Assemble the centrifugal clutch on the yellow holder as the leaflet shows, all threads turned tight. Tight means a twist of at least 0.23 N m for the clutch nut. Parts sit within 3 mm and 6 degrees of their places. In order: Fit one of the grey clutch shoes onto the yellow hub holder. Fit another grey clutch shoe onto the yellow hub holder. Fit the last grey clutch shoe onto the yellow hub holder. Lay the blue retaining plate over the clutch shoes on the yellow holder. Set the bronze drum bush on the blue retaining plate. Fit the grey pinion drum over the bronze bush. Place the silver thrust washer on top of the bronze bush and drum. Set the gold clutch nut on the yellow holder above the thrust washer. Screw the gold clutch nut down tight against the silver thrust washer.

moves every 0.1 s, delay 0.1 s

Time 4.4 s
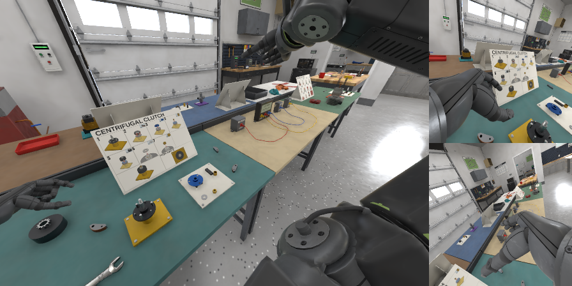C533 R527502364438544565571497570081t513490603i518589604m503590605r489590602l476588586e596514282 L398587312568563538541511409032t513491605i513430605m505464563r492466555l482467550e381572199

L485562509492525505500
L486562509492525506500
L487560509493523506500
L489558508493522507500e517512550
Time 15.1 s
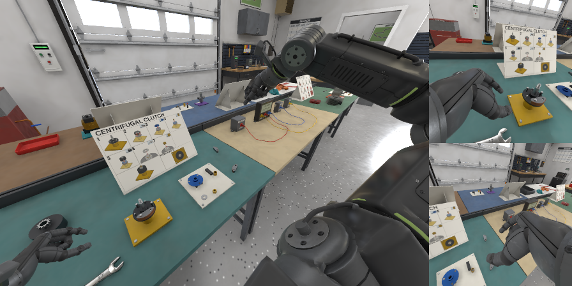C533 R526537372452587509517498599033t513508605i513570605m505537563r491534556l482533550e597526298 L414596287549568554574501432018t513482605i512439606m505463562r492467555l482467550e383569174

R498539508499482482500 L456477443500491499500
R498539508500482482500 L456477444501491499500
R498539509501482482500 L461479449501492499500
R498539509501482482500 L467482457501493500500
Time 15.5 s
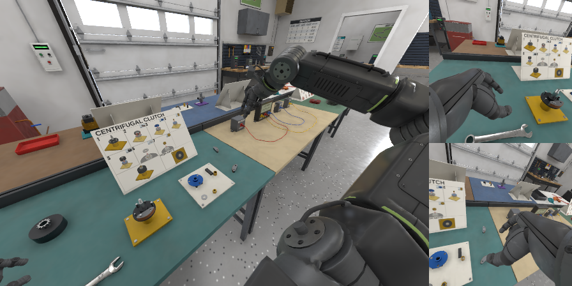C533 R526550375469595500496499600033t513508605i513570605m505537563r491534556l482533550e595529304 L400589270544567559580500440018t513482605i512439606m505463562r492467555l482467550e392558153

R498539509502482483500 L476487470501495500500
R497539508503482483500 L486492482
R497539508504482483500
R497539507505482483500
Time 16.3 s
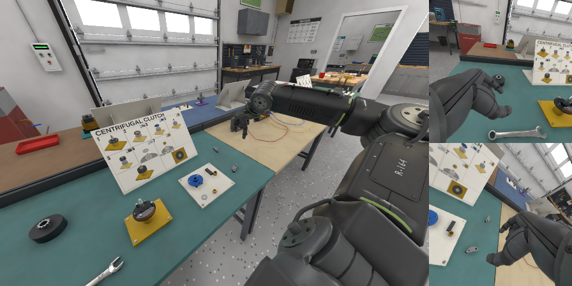C533 R526575381507600504458500591033t513508605i513571605m505537563r491534556l482533550e592535312 L392584260541567562583501444018t513482605i512439606m505463562r492467555l482467550e399554145

R498540506509481485500
R498540506510481485500
R498540506511482486500
R499540506512482487500
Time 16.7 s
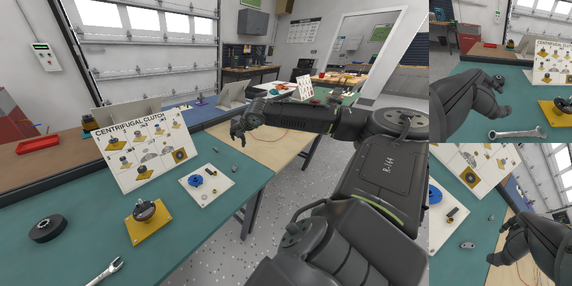C533 R525588384521596516440500580033t513508605i513571605m505537563r491534556l482533550e591538315 L392584260541567562583501444018t513482605i512439606m505463562r492467555l482467550e399554145

R499540505512482487500
R499540505513482488500
R499540505513481488500
R499541505514481489500
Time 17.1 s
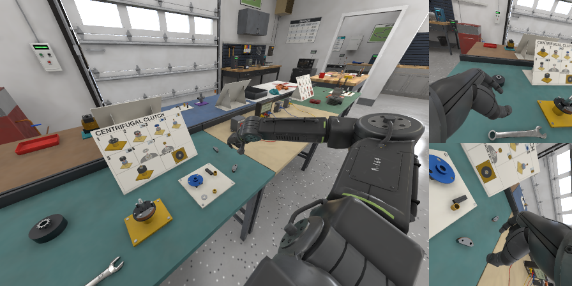C533 R525600387530589534426500567033t513508605i513571605m505537563r491534556l482533550e590542317 L392584260541567562583501444018t513482605i512439606m505463562r492467555l482467550e399554145

R500542505514481490500
R500543504515482490500
R500541503514483492500
R500536501512486493500
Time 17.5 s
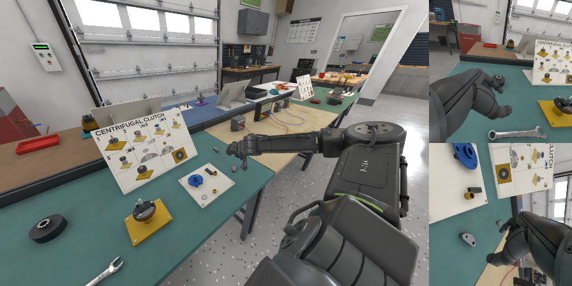C533 R525615389531578555413500549033t513508605i513571605m505537563r491534556l482533550e590549319 L392584260541567562583501444018t513482605i512439606m505463562r492467555l482467550e399554145

R500527500509490496500
R500516499505494497500
hold
hold
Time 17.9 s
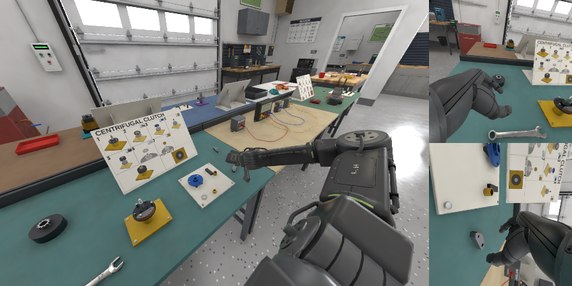C533 R525621390529572563409500541033t513508605i513571605m505537563r491534556l482533550e590553319 L392584260541567562583501444018t513482605i512439606m505463562r492467555l482467550e398554145

hold
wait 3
R501498499
hold
hold
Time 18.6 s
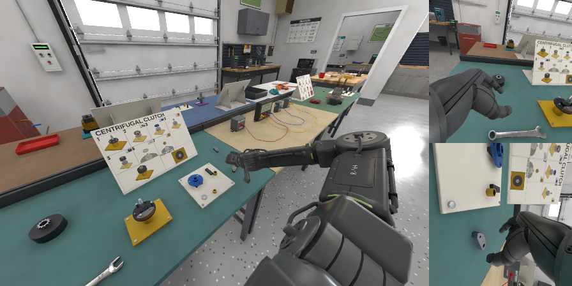C533 R525621390529572563409501541033t513508605i513571605m505537563r491534556l482533550e590553319 L392584260541567562583501444018t513482605i512439606m505463562r492467555l482467550e398554145

hold
R501508500t500504500i500498500
R501516500t500506500i500495500
R501522500
R501523500501500501500t500504500i500495500
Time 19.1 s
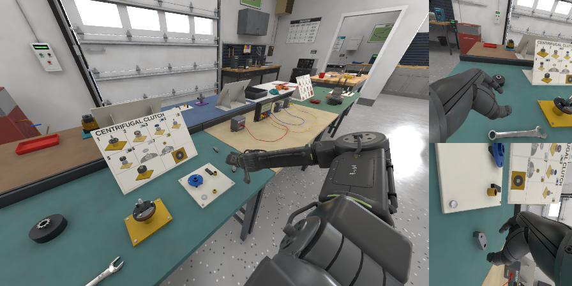C533 R525624390529572563409501541027t513512605i513567606m505537563r491534556l482533550e590555320 L392584260541567562583501444018t513482605i512439606m505463562r492467555l482467550e399554145

R501519499t500504500i500495500
R501514499t500504500i500495500
R501508499500500500500t500504500i500495500
R501505499t500504500i500495500
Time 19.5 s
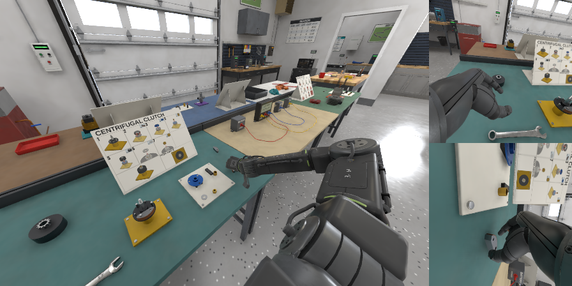C533 R525630390528572564409500541020t513517605i513561606m505537563r491534556l482533550e589559320 L392584260541567562583501444018t513482605i512439606m505463562r492467555l482467550e398554145

R500502499t500504500i500495500
Rt500504500i500494500
Rt500505500i500494500
Rt500505500i500496500
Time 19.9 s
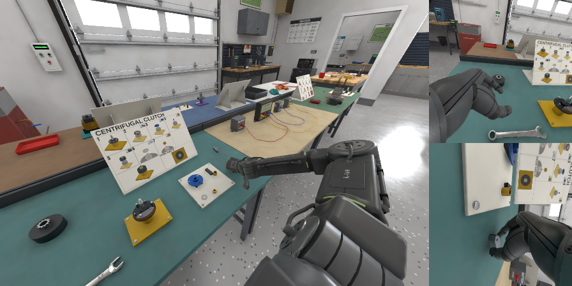C533 R525631390528572563409500541011t513522605i513554606m505537563r491534556l482533550e589560320 L392584260541567562583501444018t513482605i512439606m505463562r492467555l482467550e399554145

Rt500505500i499500500
Rt500503499i500495499
Rt500507498i501489497m500500498r500500498l500500499
Rt501512496i503483494m500500497l500500498
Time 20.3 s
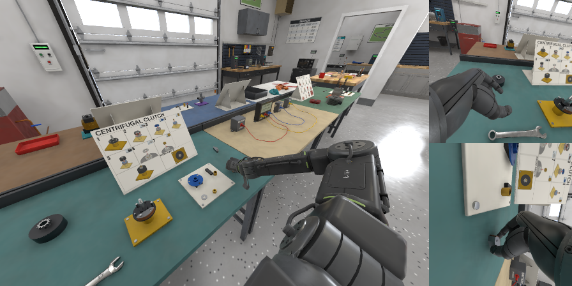C533 R525631390528572563409500541008t513524605i513554606m505537563r491534556l482533550e589560320 L392584260541567562583501444018t513482605i512439606m505463562r492467555l482467550e399554145

Rt501514495i503484494r500500497l501500498
Rt501516495i503484494m500500497l501500498
Ri502485495r500500498l501500498
Rl501499498
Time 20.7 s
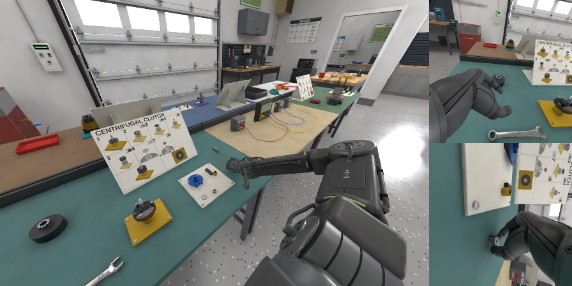C533 R525631390528572563409500541007t513524604i513551605m505537558r492534552l483533547e589560320 L392584260541567562583501444018t513482605i512439606m505463562r492467555l482467550e399554145

hold
hold
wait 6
R496489495500499500500
R489480490500497500500
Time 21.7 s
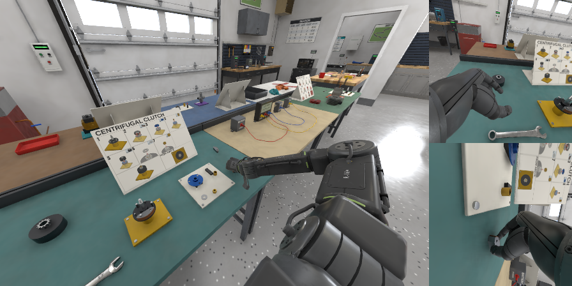C533 R525630390528572564408500540007t513524604i513551606m505537558r492534552l483532546e589559320 L392584260541567562583501444018t513482605i512439606m505463562r492467555l482467550e398554145

R476471482500495500500
R464469474500493500500
R455470467500493500500
R449472462500492500500
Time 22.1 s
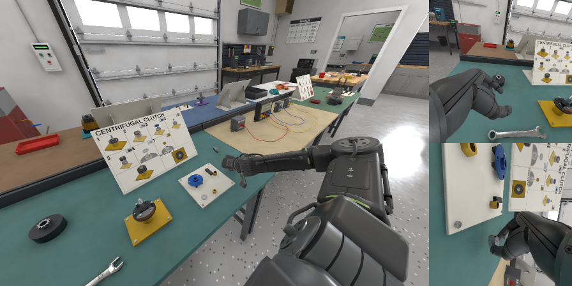C533 R514621382524572565406500534007t513524604i513551606m505537558r492534552l483532546e589558320 L392584260541567562583501444018t513482605i512439606m505463562r492467555l482467550e399554145

R446474460500492500500
R444476459500491500500
R443477458500491500500
R443477458500491500500
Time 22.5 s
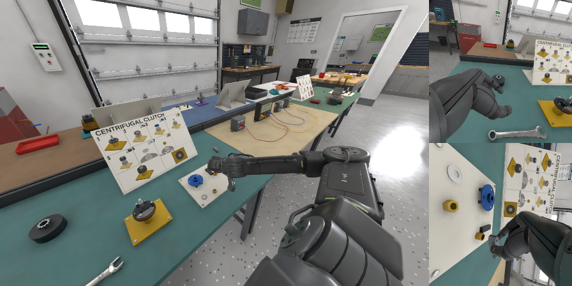C533 R498615371519572567404500527007t513524604i513551606m505537558r492534552l483532546e585569323 L392584260541567562583501444018t513482605i512439606m505463562r492467555l482467550e399554145

R443476458501491501500
R443476458500491501500
R443476458500491500500
R443476458500491500500e439532518
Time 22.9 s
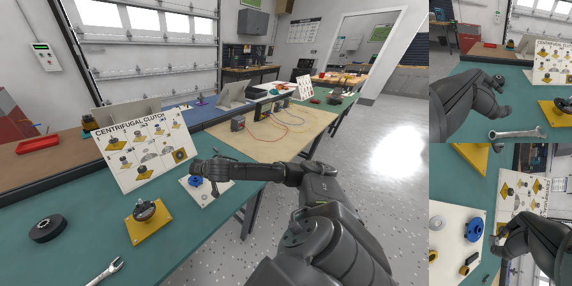C533 R480608359512572568402500518007t513524604i513551606m505537558r492534552l483532546e571585327 L393584260541567562583501444018t513482605i512439606m505463562r492467555l482467550e399554145

R442477458500490500500e438502526
R442476457501490501500e441466534
R443476458501490501500e441440536
R445477459500491500500e439430531
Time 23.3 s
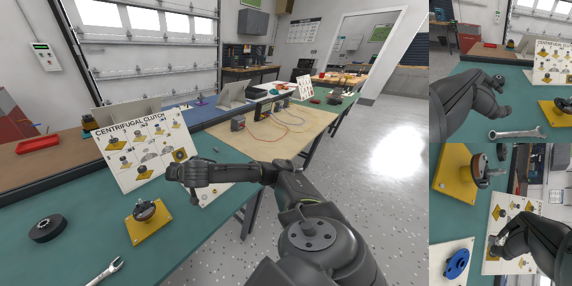C533 R461600345504572569400499507007t513524604i513551606m505537558r492534552l483532546e552581336 L393584260541567562583501444018t513482605i512439606m505463562r492467555l482467550e399554145

R446478460500492500500e437434522
R446478461499492500500e435441512
R446479460499492500500e434446504
R447481460500491500500e437449496
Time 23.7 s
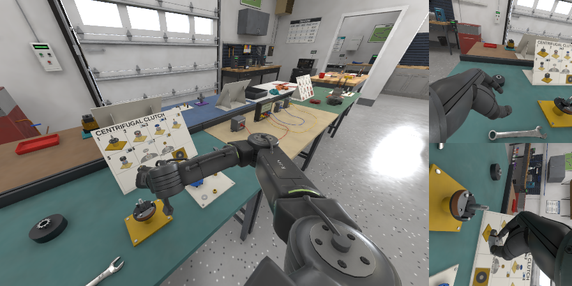C533 R443594333499572569400500498007t513524604i513551606m505537558r492534552l483532546e531562342 L393584260541567562583500444018t513482605i512439606m505463562r492467555l482467550e399554145

R452490461500490500500e445456492
R459502464500490500500e453464489
R473516472499491500500e467474490
R487527481499492500500e481489494
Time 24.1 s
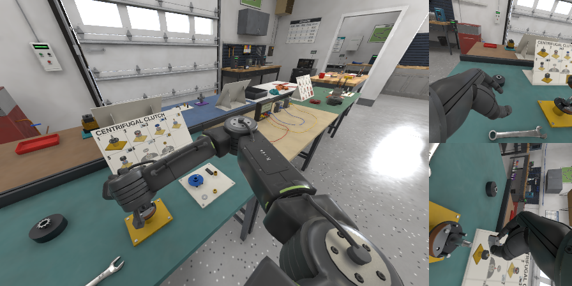C533 R428594321491572569401500487007t513524604i513551606m505537558r492534552l483532546e515550339 L393584260541567562583500444018t513482605i512439606m505463562r492467555l482467550e399554145

R499532490499494501500e493503498
R506533496499495501500
R510530499500496501500
R510526500500497500500
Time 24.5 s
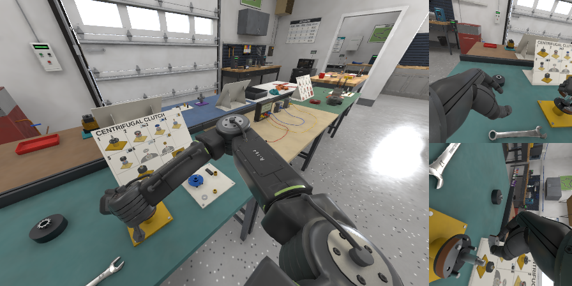C533 R429604319488572568402500482007t513524604i513551606m505537558r492534552l483532546e514552339 L393585260541567562583500444018t513482605i512439606m505463562r492467555l482467550e399554145

R508517500
hold
hold
hold
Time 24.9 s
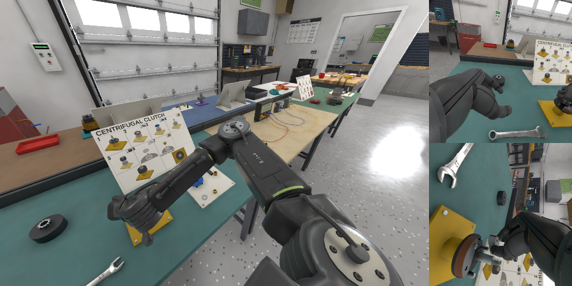C533 R430608319487572568402500481007t513524604i513551606m505537558r492534552l483532546e515555340 L393585260541567562583500444018t513482605i512439606m505463562r492467555l482467550e399554145

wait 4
R502499500
hold
hold
R503502500503497501500
R505504501505495502500
R505506501505495502500
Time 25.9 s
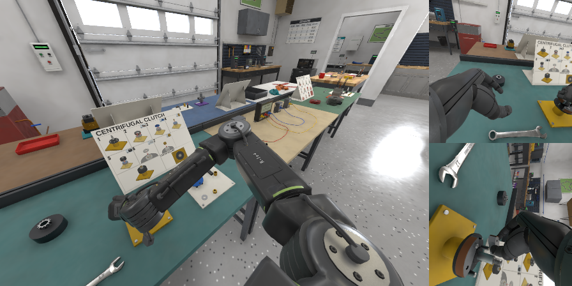C533 R431609320485570569402500479007t513524604i513551606m505537558r492534552l483532546e516555340 L393585260541567562583500444018t513482605i512439606m505463562r492467555l482467550e399554145

R504507500
R502507500
R501507500
R501507500
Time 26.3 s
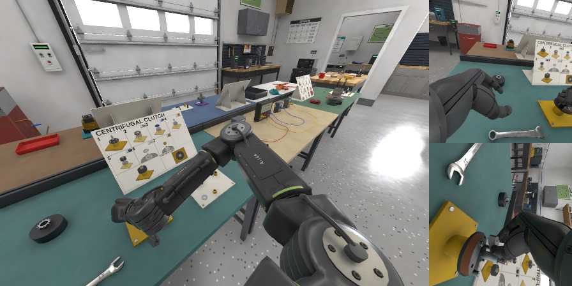C533 R431611320482568571403499476007t513525604i513552606m505537558r492534552l483532546e517557340 L393585260541567562583501444018t513482605i512439606m505463562r492467555l482467550e399554145

R501507500
hold
R501503501
hold
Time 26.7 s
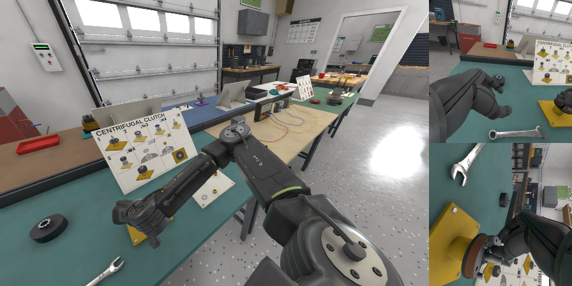C533 R431613320482568571403499476007t513525604i513552606m505537558r492534552l483532546e517558340 L393585260541567562583501444018t513482605i512439606m505463562r492467555l482467550e399554145

hold
hold
Rt501512497i502488497l499500500
R500500500t500504499i501496499l500500499
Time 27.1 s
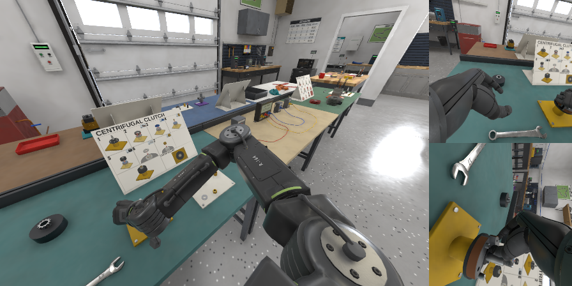C533 R431613320482568571403499476007t513525604i513552606m505537558r492534552l483532546e517558340 L393585260541567562583501444018t513482605i512439606m505463562r492467555l482467550e399554145

R499499499t500499500i500500499l501500500
R498498497t500498500i500501499l501500500
R500491491t500498500i500502500
R501483484t500498500i500503500e491490497
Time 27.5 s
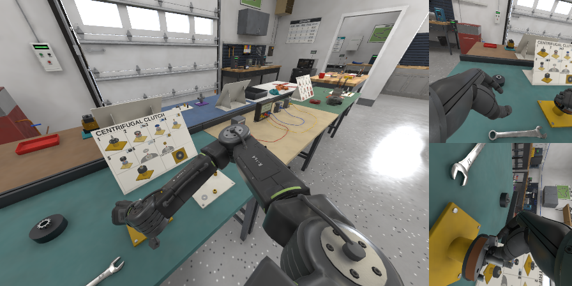C533 R430612319482568571403499476010t513522604i513553605m505537558r492534551l483532546e516558340 L393585260541567562583501444018t513482605i512439606m505463562r492467555l482467550e399554145

R502473479499502500500t500495500i500507500m500500502r500500501l500500501e486483495
R503467480498505500500t499489500i499512500r500500502l500500502e486472495
R507469493495510499500t499486500i499515500l500500502e491463494
R512477510491516498500t500491500m500500503r500500502l500501502e500459495
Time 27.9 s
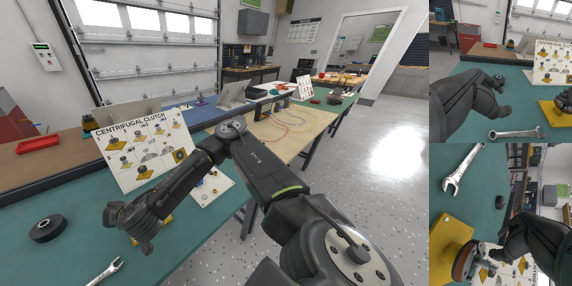C533 R432602314486571570402499482029t512510605i512568606m505537560r492534553l482532548e512551339 L393584260541567562583501444018t513482605i512439606m505463562r492467555l482467550e399554145

R516486524489520499500i500505500r500500502l500501502e508461496
R519492532488523499500l500501502e513465497
R520496536487524500500r500500501e517471498
R521498538487524501500e521482501
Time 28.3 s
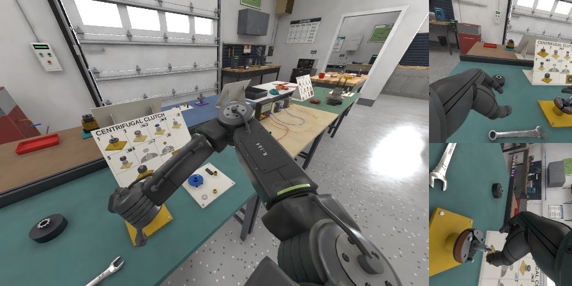C533 R437600323503579561400499506033t513508605i512571606m505537562r492534555l482533550e516539338 L393584260541567562583501444018t513482605i512439606m505463562r492467555l482467550e399554145

R521500538487524502500
R522501538487523502500
R522502538487523503500
R522502539487523504500
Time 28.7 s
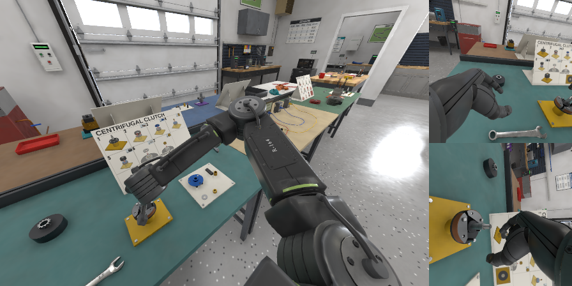C533 R443601333513586549404499528033t513508605i512571606m505537562r492534555l482533550e524539339 L393585260541567562583501444018t513482605i512439606m505463562r492467555l482467550e399554145

R522502538488523505500
R522501539489524505500e526506504
R523502538489524506500e525506503
R523502538489524507500e524506502
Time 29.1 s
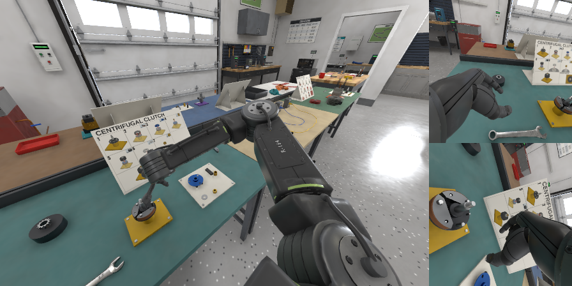C533 R450602345518593533414499551033t513508605i512571606m505537562r492534555l482533550e532541340 L393585260541567562583501444018t513482605i512439606m505463562r492467555l482467550e399554145

R524502538490523508500
R524502538490523508500
R524502538491523509500
R523502539491523509500
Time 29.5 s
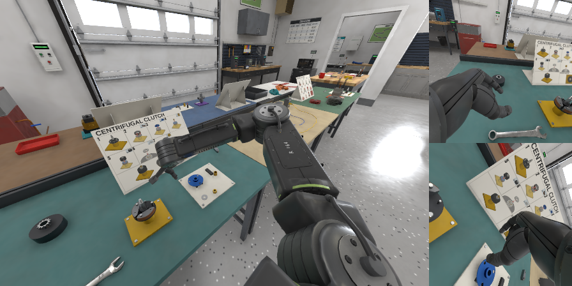C533 R458603358516598515432499573033t513508605i512571606m505537562r492534555l482533550e540544341 L393585260541567562583501444018t513482605i512439606m505463562r492467555l482467550e399554144

R523503538492523510500
R524503538493523510500
R524503537494523511500e519506498
R525502537494524511500
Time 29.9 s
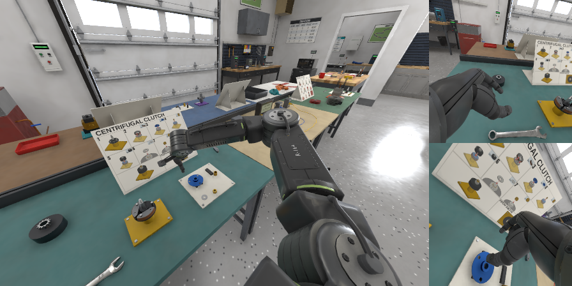C533 R464604368508600505450500587033t513508605i512571606m505537562r492534555l482533550e547547341 L393585260541567562583501444018t513482605i512439606m505463562r492467555l482467550e399554144

R524502537495524512500
R525502537496523512500
R524503537497523513500
R524503536497523513500
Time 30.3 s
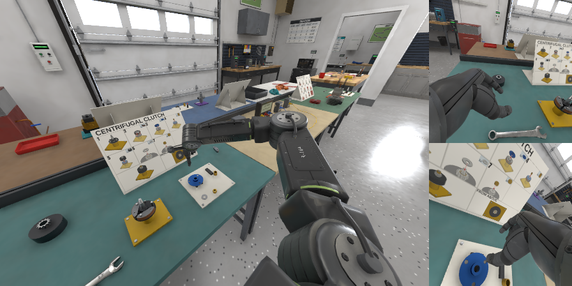C533 R471605379496600499473500596033t513508605i512571606m505537562r492534555l482533550e552549340 L393584260541567562583501444018t513482605i512439606m505463562r492467555l482467550e399554144

R525503536498524513500
R525503536499523513500
R525503536500523513500
R524503535501523513500
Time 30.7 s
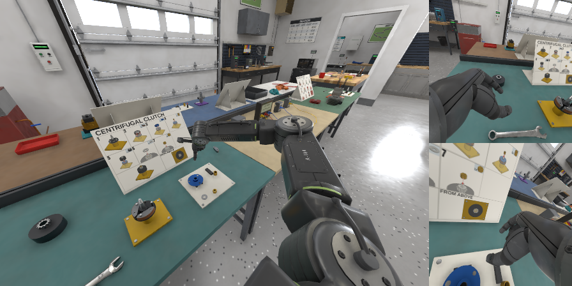C533 R479606392480598500502500600033t513508605i512571606m505537562r492534555l482533550e556552339 L393584260541567562583501444018t513482605i512439606m505463562r492467555l482467550e399554144

R524503535501524513500
R524503535502524513500
R524503535503524512500
R524503534504523512500
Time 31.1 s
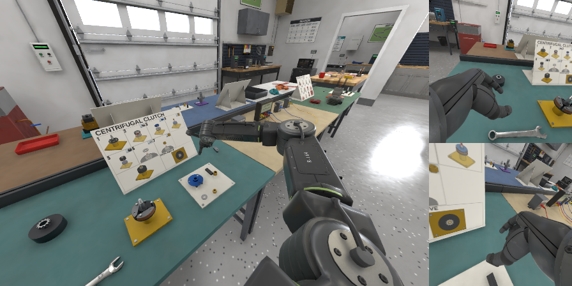C533 R485607404468594509527500596033t513508605i512571606m505537562r492534555l482533550e558554339 L393584260541567562583501444018t513482605i512439606m505463562r492467555l482467550e399554144

R524503534505523512500
R524503534506523512500e497504501
R523504534507523512500
R523504534507523511500
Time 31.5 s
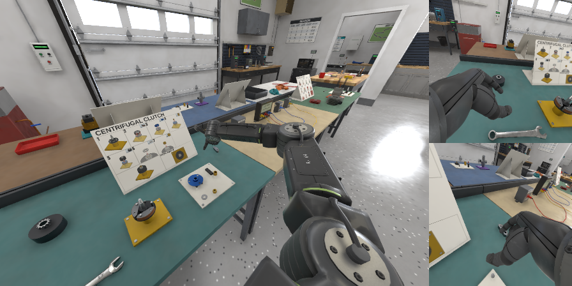C533 R492608414460589521547500588033t513508605i512571606m505537562r492534555l482533550e558556339 L393584260541567562583501444018t513482605i512439606m505463562r492467555l482467550e399554144

R522505533508524511500
R521506532508524510500
R520508530509524510500
R519512528510523509500
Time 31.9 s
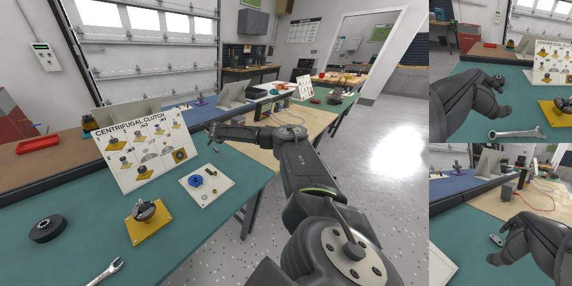C533 R499611426458581541570500571033t513508605i512571606m505537562r492534555l482533550e555559340 L393585260541567562583501444018t513482605i512439606m505463562r492467555l482467550e399554144

R516518525511523509500
R514524521511523508500
R510527515510520507500
R506527508508516505500e474516503
